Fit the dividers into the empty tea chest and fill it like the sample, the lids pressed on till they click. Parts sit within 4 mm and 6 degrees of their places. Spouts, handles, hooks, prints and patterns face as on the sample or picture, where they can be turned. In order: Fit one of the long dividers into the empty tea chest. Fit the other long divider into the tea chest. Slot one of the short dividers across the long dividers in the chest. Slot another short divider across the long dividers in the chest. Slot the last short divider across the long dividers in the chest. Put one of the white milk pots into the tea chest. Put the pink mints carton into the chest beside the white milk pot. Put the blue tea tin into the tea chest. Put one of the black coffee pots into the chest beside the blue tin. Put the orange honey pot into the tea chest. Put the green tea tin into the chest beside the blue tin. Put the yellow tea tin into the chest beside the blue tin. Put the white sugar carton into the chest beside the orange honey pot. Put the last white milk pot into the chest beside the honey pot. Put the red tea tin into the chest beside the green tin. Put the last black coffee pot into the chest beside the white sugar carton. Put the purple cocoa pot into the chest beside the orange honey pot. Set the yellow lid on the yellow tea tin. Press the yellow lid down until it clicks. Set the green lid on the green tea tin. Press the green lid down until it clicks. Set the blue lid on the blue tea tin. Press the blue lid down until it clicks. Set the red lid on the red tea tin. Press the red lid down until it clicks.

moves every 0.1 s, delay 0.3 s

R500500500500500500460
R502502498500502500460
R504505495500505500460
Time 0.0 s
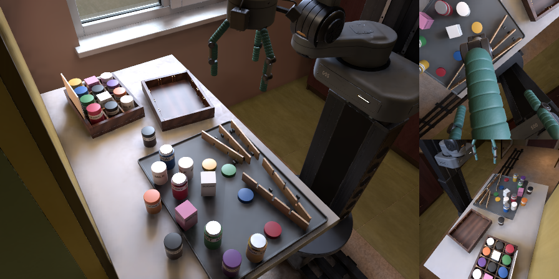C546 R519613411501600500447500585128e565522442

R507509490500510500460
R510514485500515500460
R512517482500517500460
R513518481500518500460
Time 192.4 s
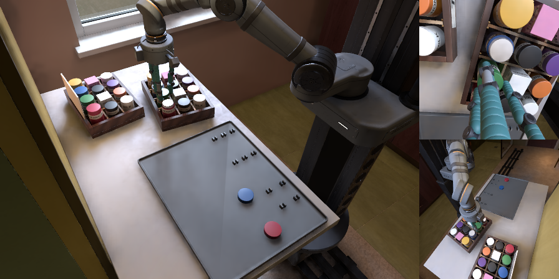C546 R458675473501600500512500599044e511585453

R500489500
R500487500500501500500
R500492500
hold
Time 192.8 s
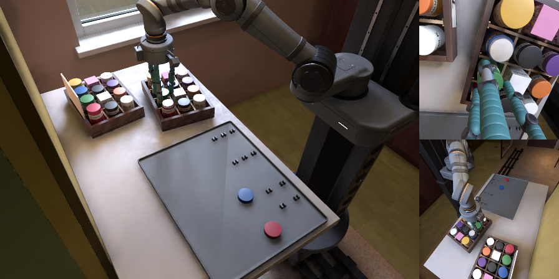C546 R458674473501600500511500599049e511584453

hold
R500500500500500500471
R500500500
hold
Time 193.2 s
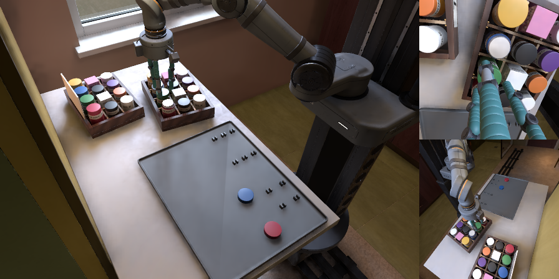C546 R458671473501600500512500599049e511583453

hold
hold
hold
R500501500
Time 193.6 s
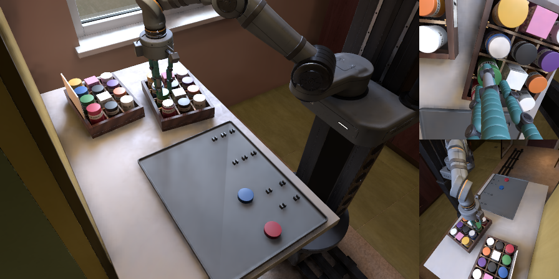C546 R458671473501600500512500599032e511583453

R500504500
R500507500
R500509500
R500511500
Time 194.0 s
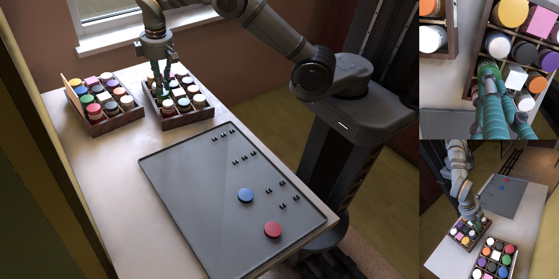C546 R458671473501600500512500599020e511583453

R499515500
R499518500
R499520500
R499522500
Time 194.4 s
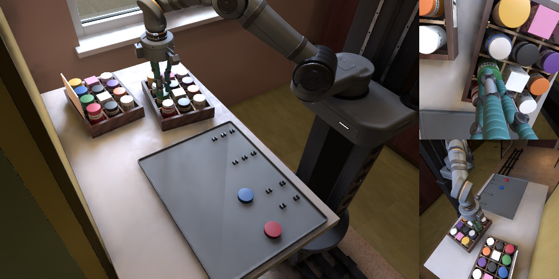C546 R458672473500600500512500599020e511584453

R499523500
hold
hold
R499509500
R500497500500500499535
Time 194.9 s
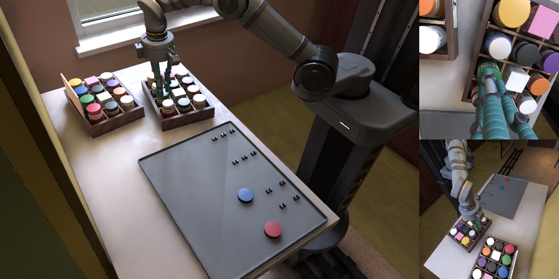C546 R458672473500600500512500599020e511584453

R501490498
R505485493
R515488480500499500500
R523493467e523483473
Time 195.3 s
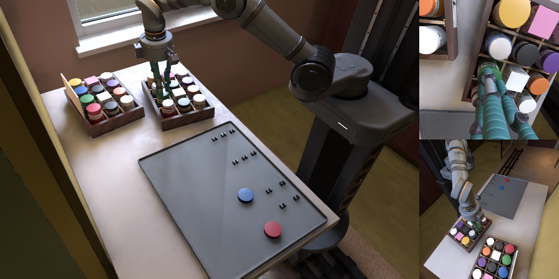C546 R458672473501600500512500599021e511583453

R529496457e528484466
R532496455
R533497455500499500500
R533499456
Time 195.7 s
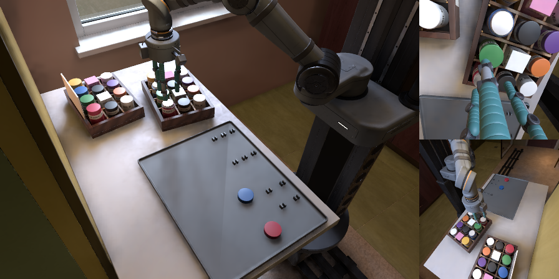C546 R465667463501600500511500599055e517578446

R532500456
R532500455
R532500454500499498500
R532500455
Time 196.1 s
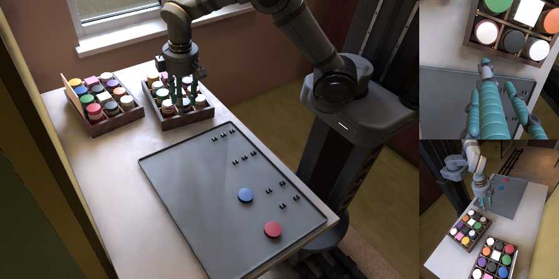C546 R479666443500600500510500599055e531570432

R532501456
R532501455
R532502454500499500500
R532504454
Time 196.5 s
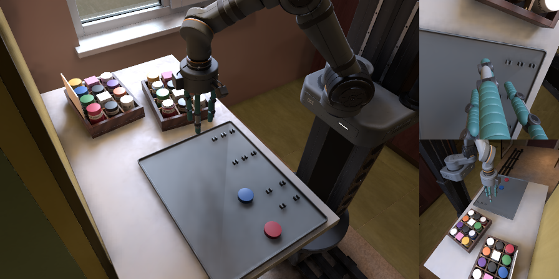C546 R491666426501600500509500600055e543565420

R532507456499499499500
R532509456499499499500
R531513456e521504479
R530517457
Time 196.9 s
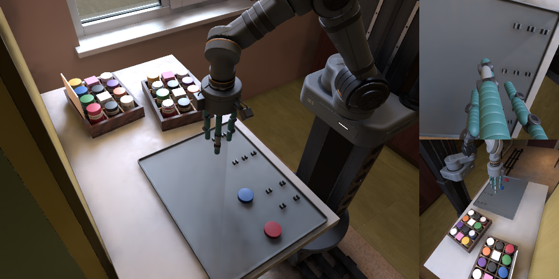C546 R507667405500600501509499600055e555562410

R527525462
R522531468499499500500
R514530480
R506522491
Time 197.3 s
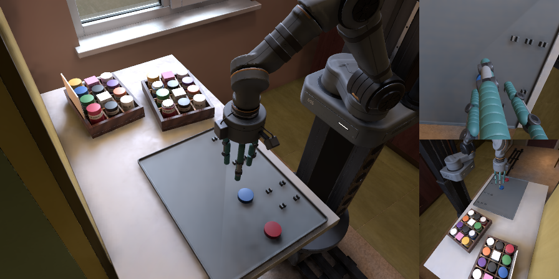C546 R520674386501600501508499600055e563563401

R501512498
R500504500
hold
hold
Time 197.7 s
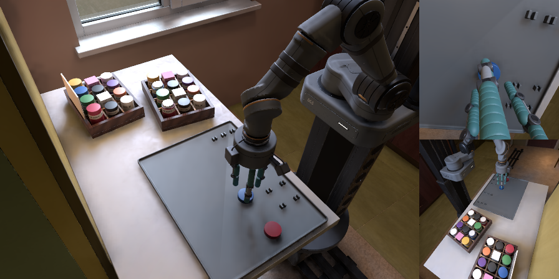C546 R525685379501600500507500600055e563568395

R500508501
R500516501
R500518501
R500515500
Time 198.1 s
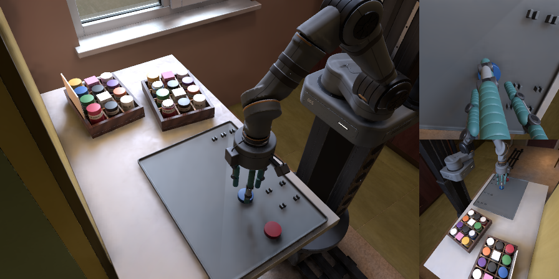C546 R525685379501600500507500600055e562568395

R500509500
hold
hold
R500500500501500500482
